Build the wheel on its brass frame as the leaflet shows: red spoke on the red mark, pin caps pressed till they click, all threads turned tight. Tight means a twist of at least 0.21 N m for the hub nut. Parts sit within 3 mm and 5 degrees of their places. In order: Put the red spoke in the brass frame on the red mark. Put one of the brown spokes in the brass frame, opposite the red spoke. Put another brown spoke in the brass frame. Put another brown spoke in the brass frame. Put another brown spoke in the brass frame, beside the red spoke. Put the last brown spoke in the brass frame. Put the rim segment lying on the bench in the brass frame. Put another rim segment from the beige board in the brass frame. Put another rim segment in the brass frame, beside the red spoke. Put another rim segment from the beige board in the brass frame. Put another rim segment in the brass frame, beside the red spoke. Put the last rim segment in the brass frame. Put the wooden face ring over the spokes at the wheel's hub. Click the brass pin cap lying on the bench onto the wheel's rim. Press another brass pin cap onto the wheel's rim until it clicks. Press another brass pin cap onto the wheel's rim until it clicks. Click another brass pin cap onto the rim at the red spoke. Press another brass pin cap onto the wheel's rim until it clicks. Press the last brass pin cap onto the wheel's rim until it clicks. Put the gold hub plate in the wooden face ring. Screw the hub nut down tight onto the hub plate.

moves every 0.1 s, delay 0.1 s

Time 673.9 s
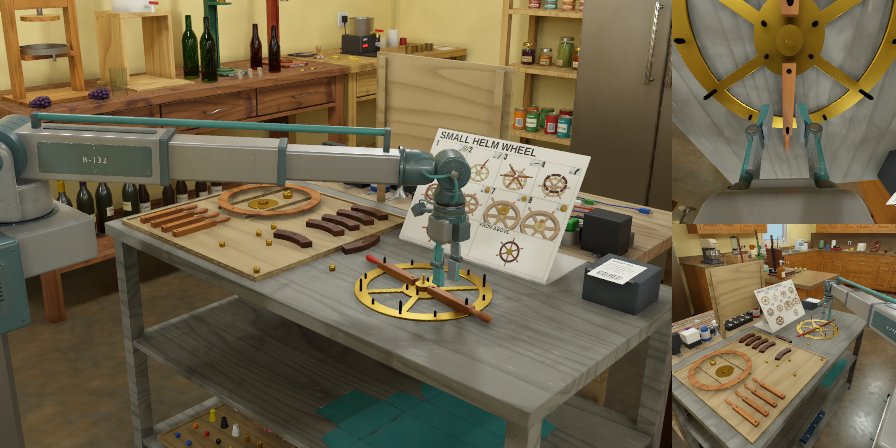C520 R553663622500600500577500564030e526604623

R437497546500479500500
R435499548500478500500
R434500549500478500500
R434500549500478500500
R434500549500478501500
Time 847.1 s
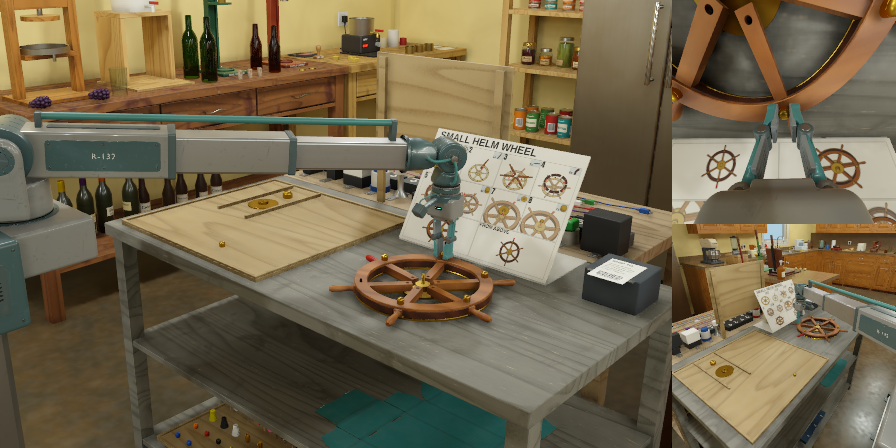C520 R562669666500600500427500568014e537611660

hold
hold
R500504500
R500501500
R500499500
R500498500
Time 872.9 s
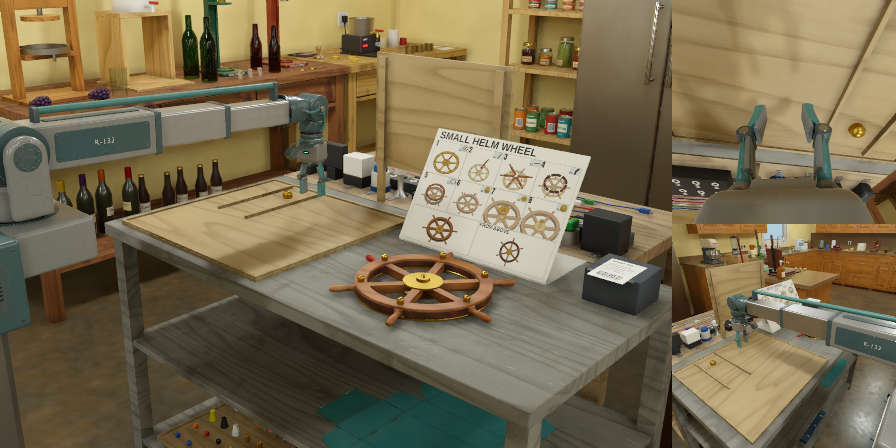C520 R482661763500600499416501554046e465603745

R469500563
R473501555500498501500
R478503544
R481506537501498500500
R485511529
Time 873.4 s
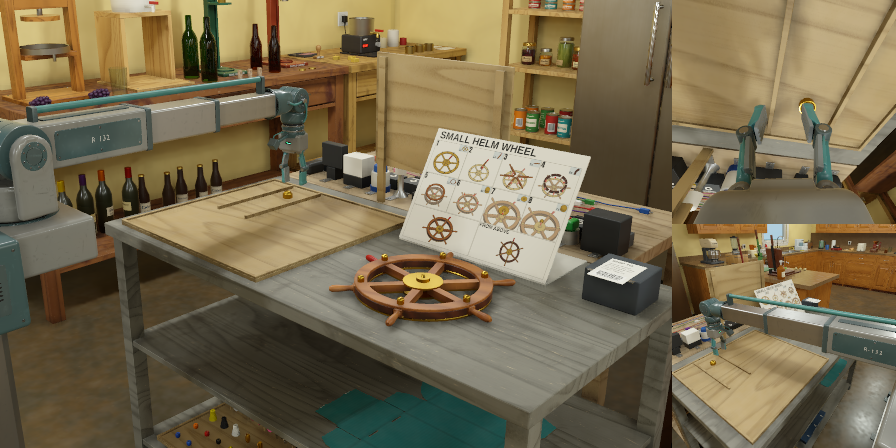C520 R469661789500600499414500551046e454603769

R489514522
R494514513
R497511506
hold
R500504500
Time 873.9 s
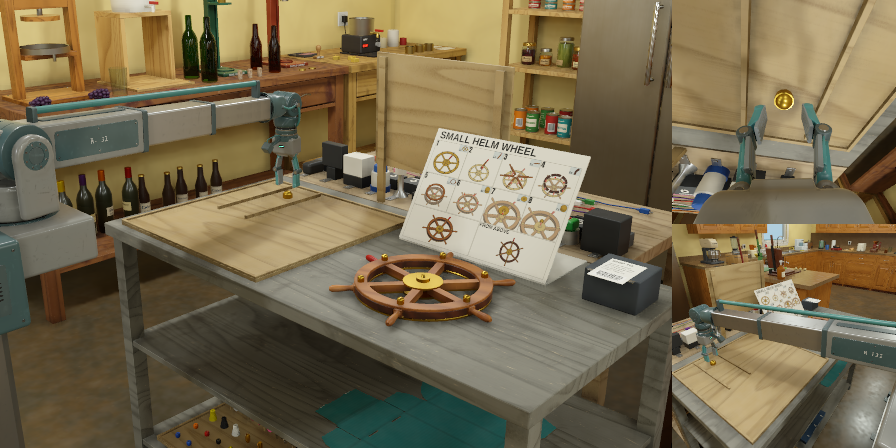C520 R464666798500600500413500550046e450608777

hold
hold
R500500500
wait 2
R500506499499499500500
R500513498
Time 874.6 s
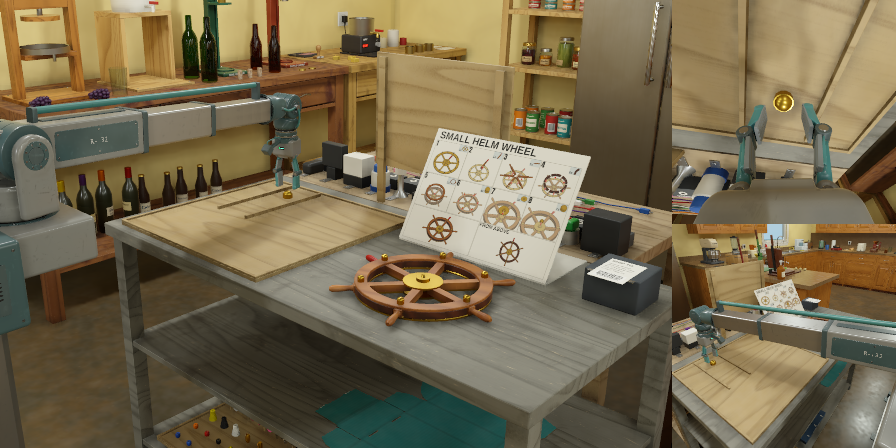C520 R464667798500600500413500550046e450609777

R500517498
R500517499
R500512500
R500507500
hold
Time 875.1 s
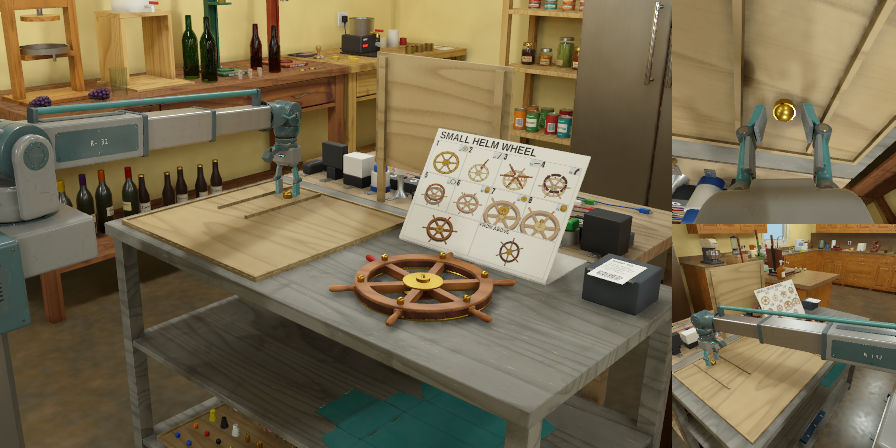C520 R464673797500600499413501549046e450614777

R500501500
R500500500500500500473
hold
hold
hold
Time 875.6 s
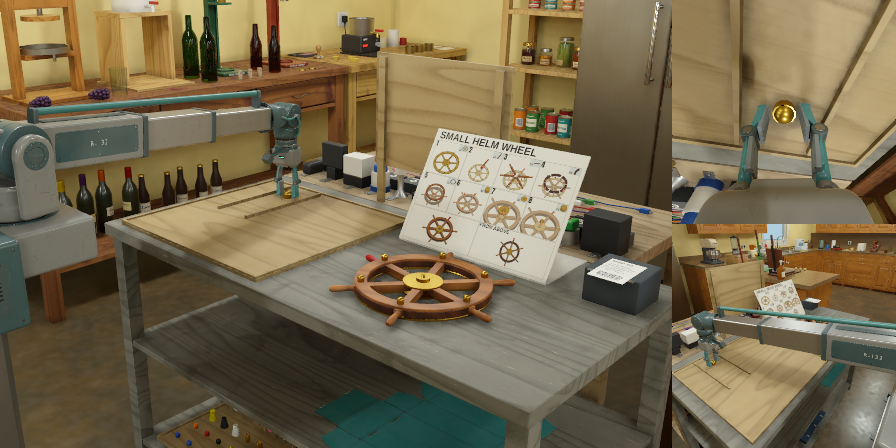C520 R464673797500600499413501549034e450614777

hold
hold
hold
hold
R500491500
R501481499
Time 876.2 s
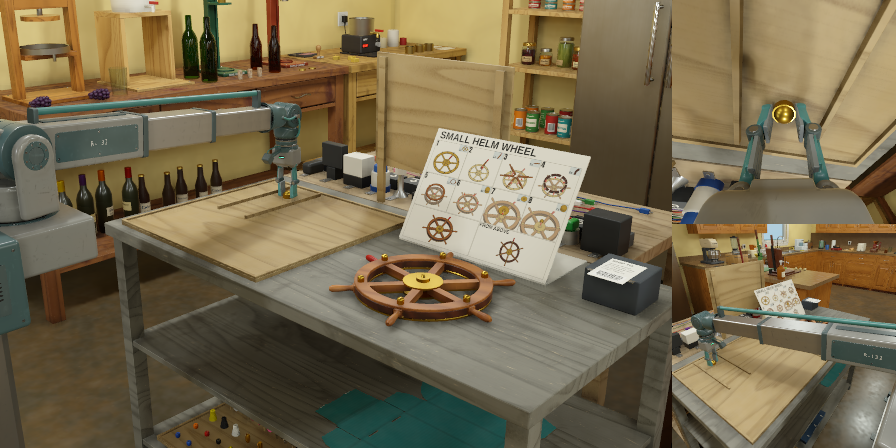C520 R464673797500600499413501549028e450614777

R504470492500497500500
R509466482500494501500
R517470464500489501500
R526479448500484500500
R532488436500480500500
